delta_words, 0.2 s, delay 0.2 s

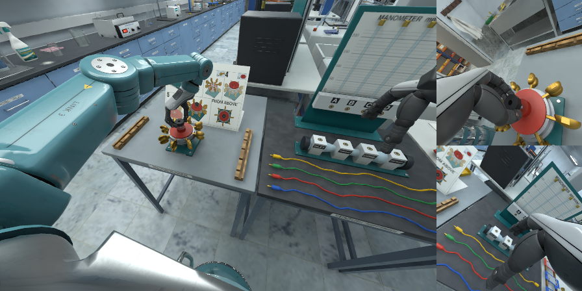R 354 219 250, 0 100 0, 34 0 94, 96, tips 15 -12 123, 21 106 124, 4 106 125. L -158 381 484, -1 100 -1, 83 1 56, 30, tips 15 -25 124, 21 -70 125, 4 -69 125. Base. Camera 1367, 0 74 68, 100 0 0

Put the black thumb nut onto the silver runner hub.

R right 0t500500500 L left 1 down 2 away 1 tipaway 0 close 14t501485496i500509498m500505498 B500500500
